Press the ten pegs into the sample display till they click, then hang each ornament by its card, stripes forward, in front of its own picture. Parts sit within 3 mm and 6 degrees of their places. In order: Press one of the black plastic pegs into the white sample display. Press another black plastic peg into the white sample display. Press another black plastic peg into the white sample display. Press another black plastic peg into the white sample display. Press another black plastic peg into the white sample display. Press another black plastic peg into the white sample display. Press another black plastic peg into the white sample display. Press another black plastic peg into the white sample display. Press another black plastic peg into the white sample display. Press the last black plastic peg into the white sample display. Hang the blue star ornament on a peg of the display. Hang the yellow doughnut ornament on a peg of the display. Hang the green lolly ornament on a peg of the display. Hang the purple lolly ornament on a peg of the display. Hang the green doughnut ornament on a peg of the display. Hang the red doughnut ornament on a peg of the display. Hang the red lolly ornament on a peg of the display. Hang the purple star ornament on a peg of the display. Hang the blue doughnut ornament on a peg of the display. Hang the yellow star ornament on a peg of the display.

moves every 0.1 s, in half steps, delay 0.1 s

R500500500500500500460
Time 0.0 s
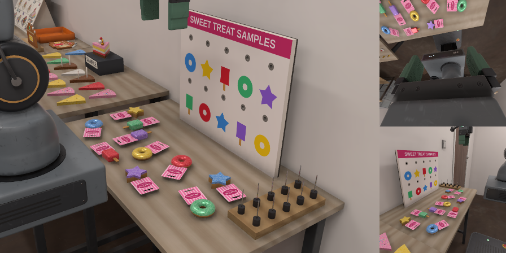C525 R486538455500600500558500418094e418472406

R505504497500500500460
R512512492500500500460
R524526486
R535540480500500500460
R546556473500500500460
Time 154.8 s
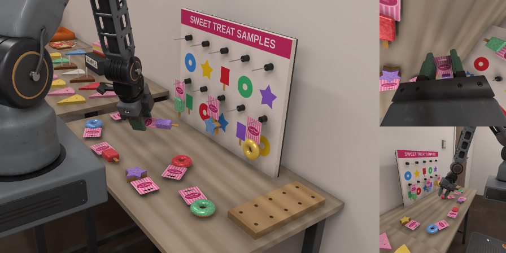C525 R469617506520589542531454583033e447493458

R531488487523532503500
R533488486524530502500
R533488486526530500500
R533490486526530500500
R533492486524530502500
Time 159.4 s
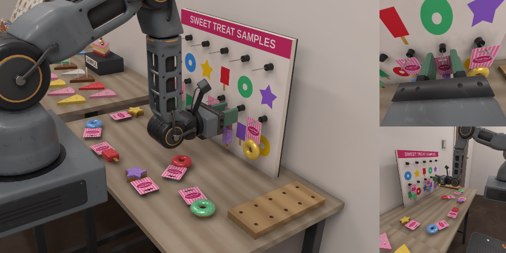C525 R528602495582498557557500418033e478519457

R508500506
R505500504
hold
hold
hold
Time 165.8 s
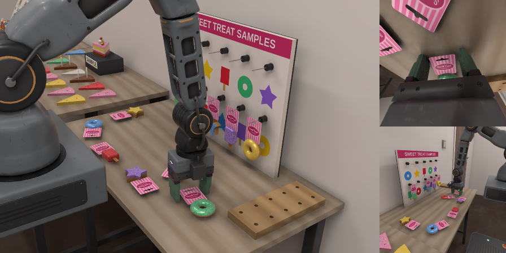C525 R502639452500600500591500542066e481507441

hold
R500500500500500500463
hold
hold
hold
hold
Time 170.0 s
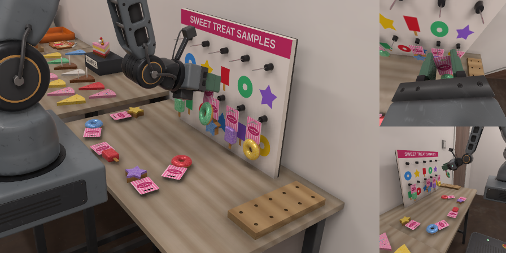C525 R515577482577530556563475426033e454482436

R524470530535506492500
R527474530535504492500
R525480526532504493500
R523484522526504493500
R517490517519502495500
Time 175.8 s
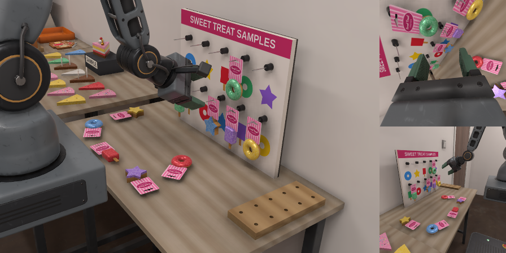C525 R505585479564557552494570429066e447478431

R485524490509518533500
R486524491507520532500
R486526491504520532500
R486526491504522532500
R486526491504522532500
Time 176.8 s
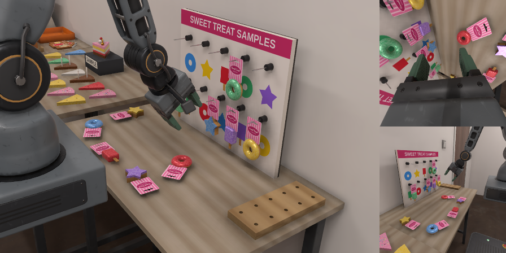C525 R498598475542584536431555452066e450480433

R488528493500528526500
R488528493498528527500
R489526494498528524500
R491526492497530523500
R489526494497530523500
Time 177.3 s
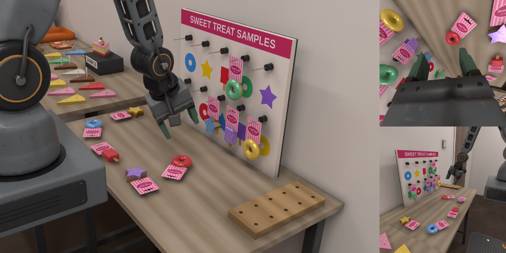C525 R495606473529592526410536474066e454483437

R489526494495530525500
R491526495494532523500
R492528494493532521500
R492528494492532519500
R494528495490532518500
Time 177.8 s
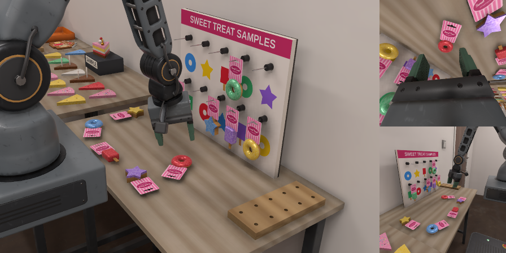C525 R492613472515598514401515500066e458487441

R494528495489532520500
R493526496489532517500
R495524496490530515500
R497520497490524512500
R498514499492518509500
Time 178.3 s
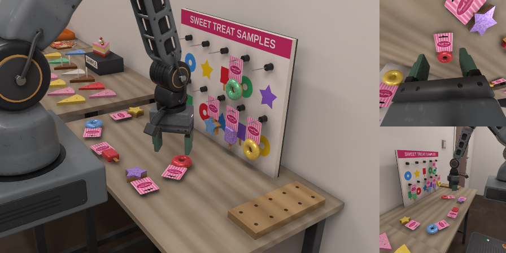C525 R491620471502600502404502527066e463493446

R498508499496512505500
R498504499
R500502500
hold
hold
R500512500499500502500
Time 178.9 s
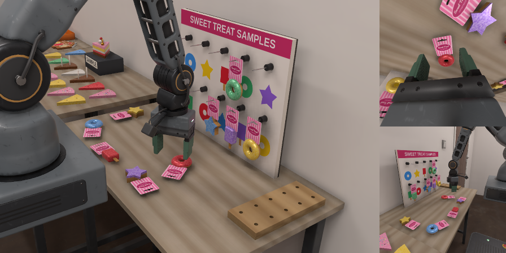C525 R491621471500600500405500532066e464494447

R502530501
R502550504
R500564503
R500560503
R500550500
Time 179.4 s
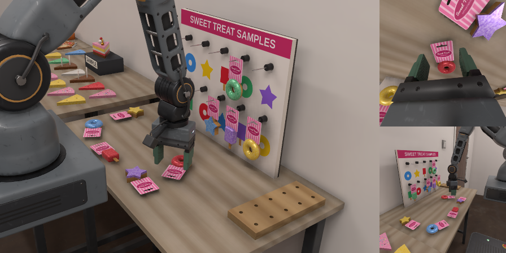C525 R491633471500600499405500532066e470504453

R500532500
R500516500
hold
hold
R500500500500500500463
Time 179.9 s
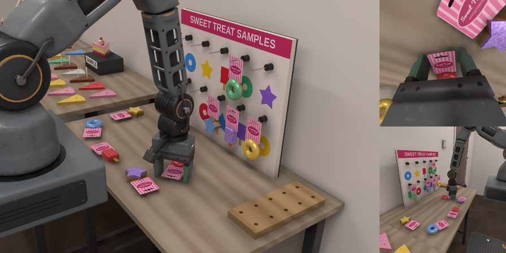C525 R491639471500600500405500532066e472508454

hold
hold
hold
hold
hold
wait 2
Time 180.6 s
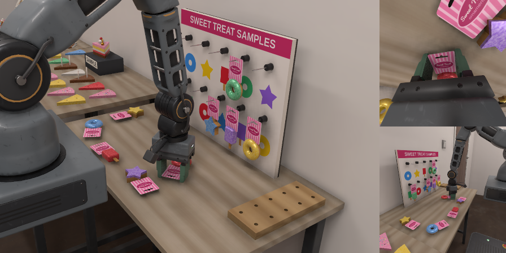C525 R491639471500600500405500532043e472508454

hold
hold
hold
hold
R500494500
R500488500501500498500
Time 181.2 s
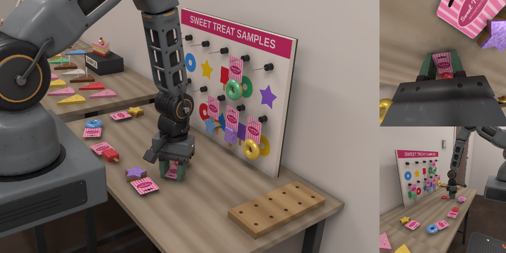C525 R491639471500600500405500532033e472508454

R500480500503496497500
R502476501504490495500
R502472504506484492500
R501470506508478491500
R501472508510474488500
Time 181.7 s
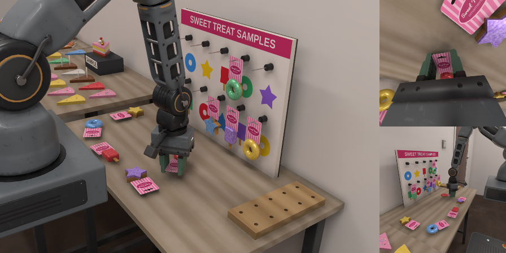C525 R491633472504600504403503524033e469502452

R501474511510470485500
R501476514511468483500
R499476517511468483500
R498476519510468482500
R499478523508468481500
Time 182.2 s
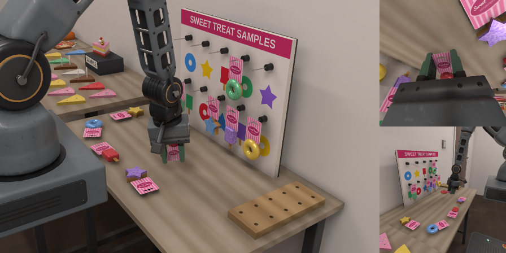C525 R491626476516597516401517497033e464496449

R499480523508468478500
R498482524508468478500
R497484526508468478500
R498484527508466478500
R498484527505468478500
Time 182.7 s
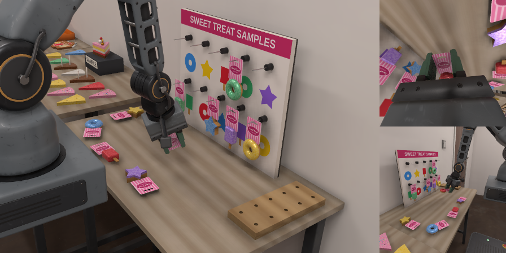C525 R491621482529591529412537470033e460494450

R498484527503470477500
R498486527503470474500
R498488527504470473500
R498488527503472471500
R498488527502472473500
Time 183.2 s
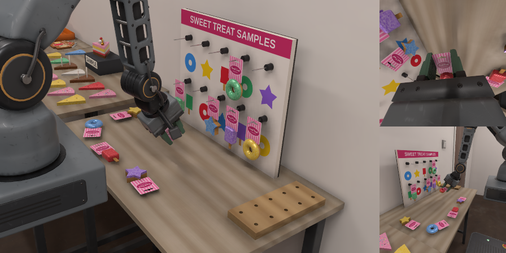C525 R490617489539582542435556449033e457494453

R498488527500474472500
R500488528500474469500
R500488528498476467500
R500490528497476469500
R500490528497478469500
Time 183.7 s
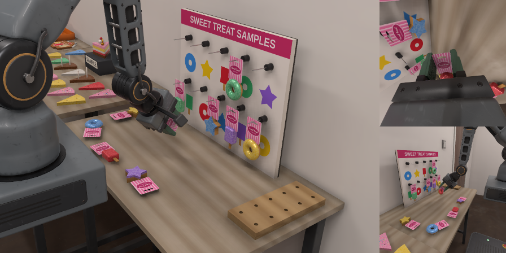C525 R490614497549570551466570436033e455496457

R500490528497478466500
R500490528495480465500
R501490527495480465500
R501490527495482465500
R503490528492484465500
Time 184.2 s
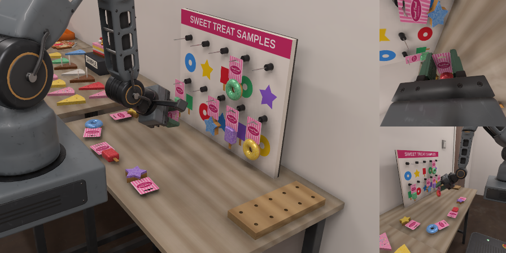C525 R490611504558556559502571430033e453500462

R503490528491486464500
R504490527492486465500
R504492527492488462500
R506492528492490462500
R506492528489490463500
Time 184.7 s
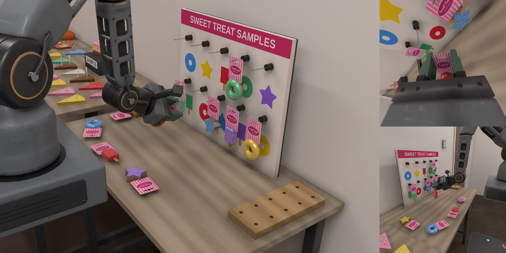C525 R491609512567540563533559427033e451506468

R507490526489492463500
R508492525489494463500
R510492526489496463500
R514492524487498463500
R514494524487500463500
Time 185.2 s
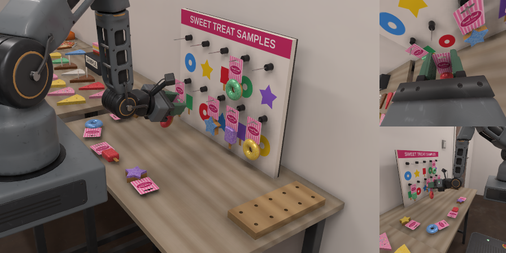C525 R494606519574522563554536424033e450513473

R515494523487502463500
R516494521487504463500
R517494517488506467500
R515496513489506473500
R511498509492504481500
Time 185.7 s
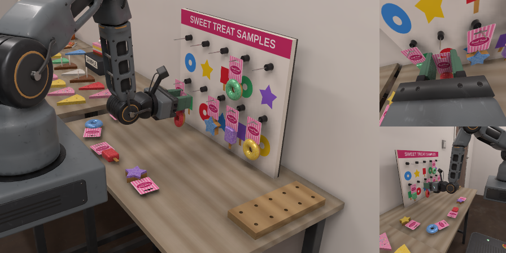C525 R498605524581504559559508419033e450521477

R508498506495504488500
R503498503498502493500
hold
hold
hold
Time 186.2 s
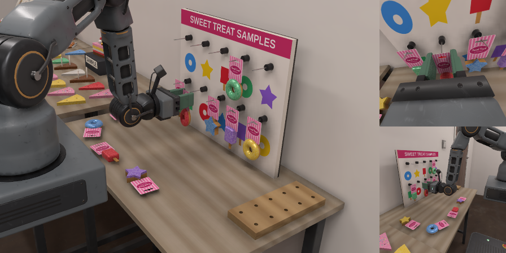C525 R499604525582500557557500418033e451522478

R503500503
R506498502500500497500
R507498504
R506498505
R508500506
R511500506
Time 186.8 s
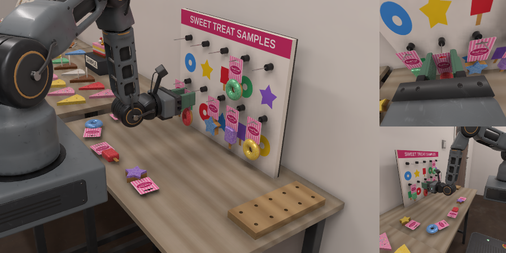C525 R501604526582499557557499418033e451523478

R514500509
R515500513
R515500513
R515500510
R512500507
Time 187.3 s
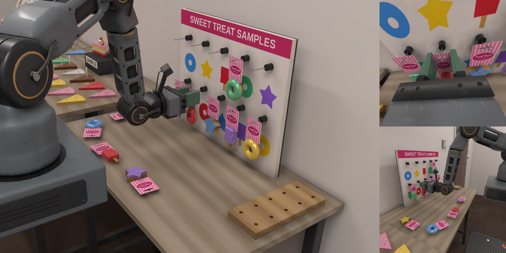C525 R504604529582499557557499418033e453524477

R509500505
hold
R502500501
hold
hold
R500500500
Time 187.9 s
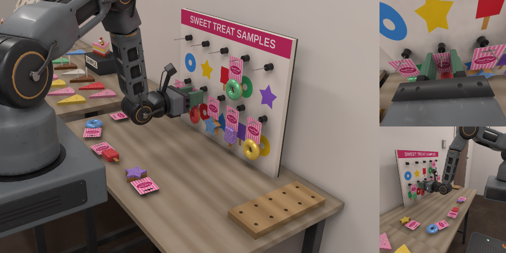C525 R506604530582499557557499418033e454524477

R500502500500500500529
hold
hold
hold
hold
hold
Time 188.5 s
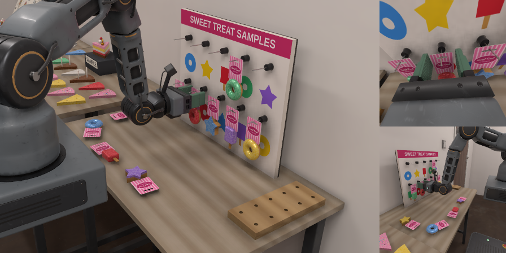C525 R506604530582499557557499418060e454525477

R498500499
R492500494
R482498488
R470500480497498500500
R462502474492496501504
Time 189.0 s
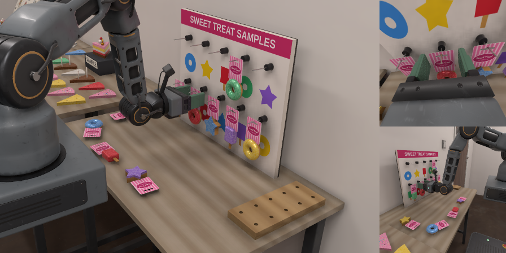C525 R503604528582499557557499418062e452523477

R459502471485492503500
R456502474476490504500
R460504480471486504500
R464504484468482504500
R465504486468480507500
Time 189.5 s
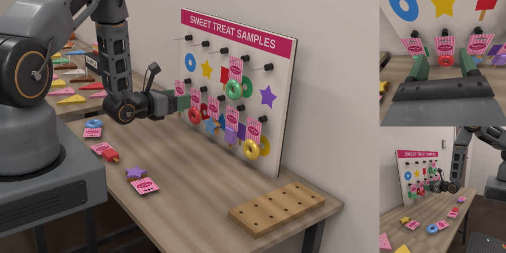C525 R492605522576513564565485426066e448514475

R463504485468480507500
R462504487468480507500
R461504488468478507500
R461504488470478509500
R461504488470478509500
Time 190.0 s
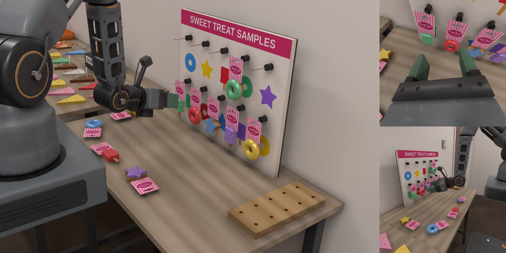C525 R482606518561538570579471446066e446503468

R459502490471476510500
R459502490471476510500
R461504488470478511500
R458504488470478511500
R458504488471478513500
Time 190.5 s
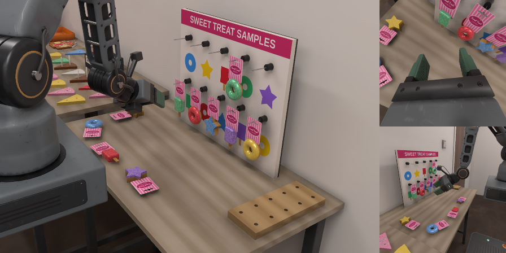C525 R471607515542562567591468473066e442494461

R458504488471478513500
R458504488470478511500
R458504488470478511500
R458504488468478510500
R458504488468478510500
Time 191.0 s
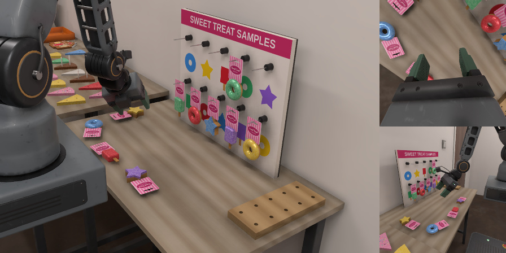C525 R459608512522582553597474500066e438488456

R455506489470478509500
R455508486469478506500
R455510486471476504500
R455512489471474504500
R455516489471474504500
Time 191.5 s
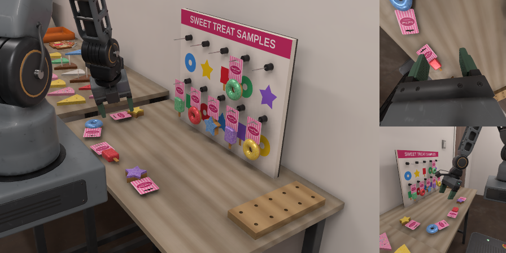C525 R448610509508595531595484527066e434488456

R458520488473474504500
R465526489475472502500
R471530491476472501500
R478530492479474501500
R485528493482478500500
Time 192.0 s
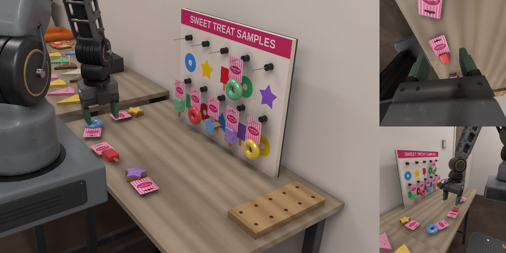C525 R438617506501600509585495552066e431493463

R493520496487484500500
R497514497492490501500
R498508499
hold
hold
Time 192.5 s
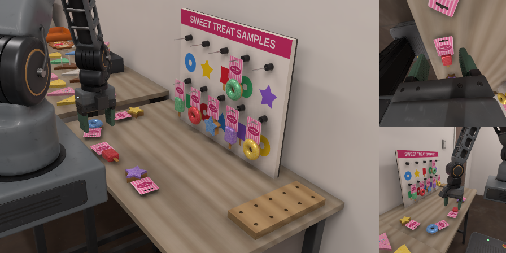C525 R436621506500600500579500561066e431496466

hold
R502512501
R502528501
R500550503
R500562503
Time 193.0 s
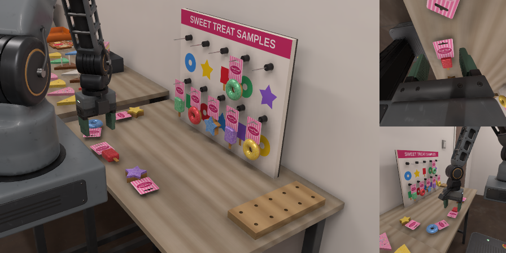C525 R436627506500600500579500561066e432501470

R500562503
R500550503
R500532500
R501516498
R500506500
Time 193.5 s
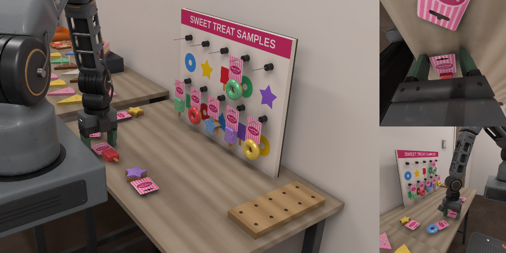C525 R436638506500600500579500561066e432509476

hold
hold
R500498500500500500463
hold
hold
hold
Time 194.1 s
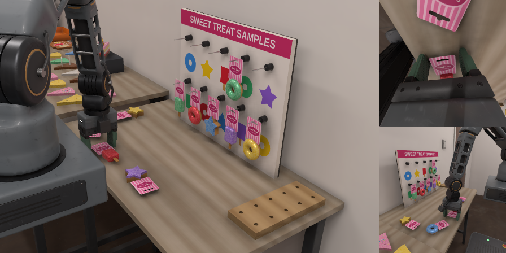C525 R436639506500600500579500561060e432510476

hold
hold
hold
hold
hold
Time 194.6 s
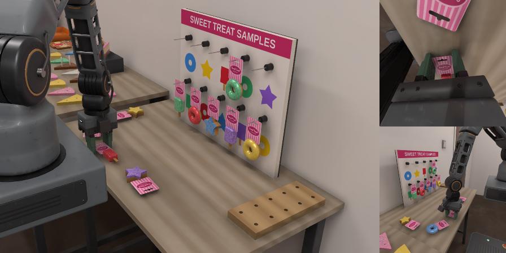C525 R436639506500600500579500561034e432510476

hold
hold
R500494500
R502486501
R504474501504504498500
R506462499508510499500
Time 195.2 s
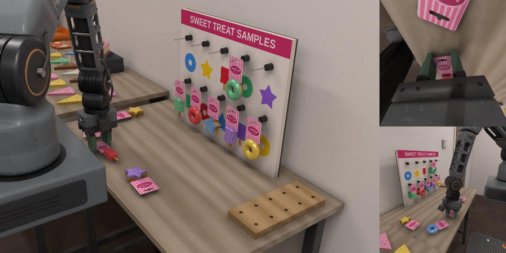C525 R437636507500600500579500561033e432507475

R511452499513518500500
R518444500516522500500
R528442500520526498500
R535442498524528496500
R541444498527530499500
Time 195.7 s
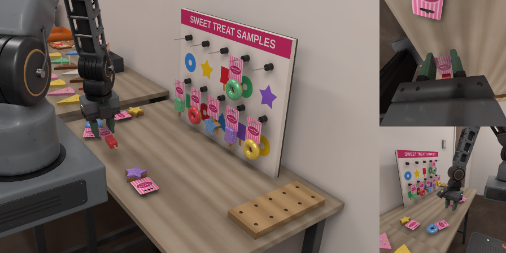C525 R442623507503599515589491544033e434495464

R543448499528528497500
R545452499527526496500
R548452498528524494500
R551454498529524496500
R551454498531522494500
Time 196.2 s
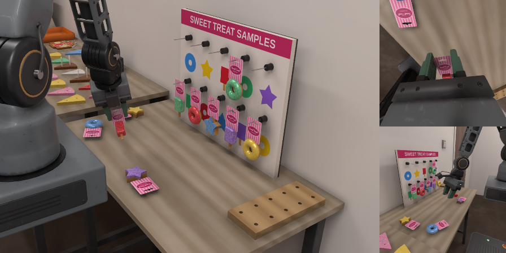C525 R453609506512592538596480518033e437486452

R550456500530522491500
R548458498530522491500
R548460498530522491500
R551460498530520489500
R548460498529520487500
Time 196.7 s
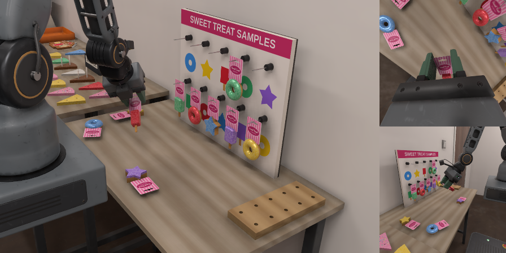C525 R466598505528577558596472491033e439482445

R550460500530522489500
R548462498530522489500
R550462500530522489500
R550462500529522490500
R550464500529522490500
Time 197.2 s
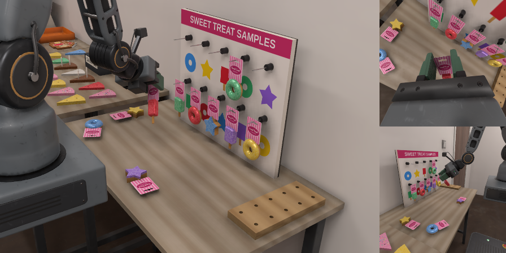C525 R479587505547555569588468465033e441481443

R550464500529524490500
R550466500529524490500
R550466500530522491500
R551466501530522491500
R551468504532522493500
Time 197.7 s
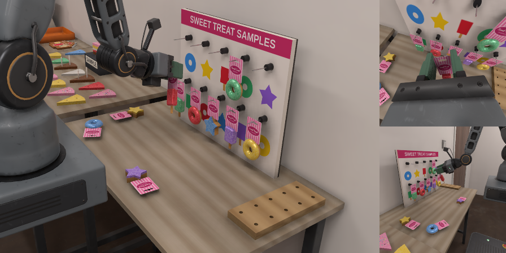C525 R493578505565532569576475440033e445483445

R551470504531522494500
R550472508531520494500
R549476510532518496500
R545482511529516496500
R537486512525512495500
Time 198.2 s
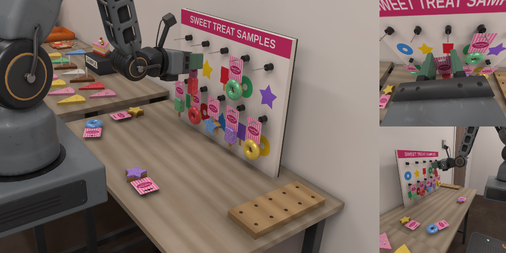C525 R506570506578509561562491422033e450488450

R525490510518508497500
R515496507511504499500
R509498502506502499500
hold
hold
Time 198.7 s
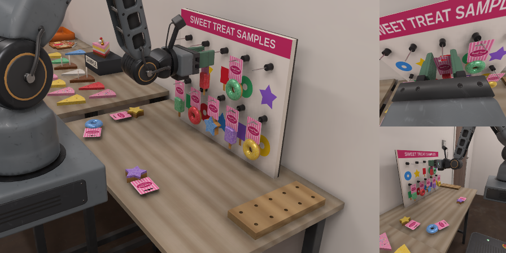C525 R511569508582500558558500418033e452491452

hold
R503498503
R505498504
R506498505503498500500
R505500504
R506500505500500500500
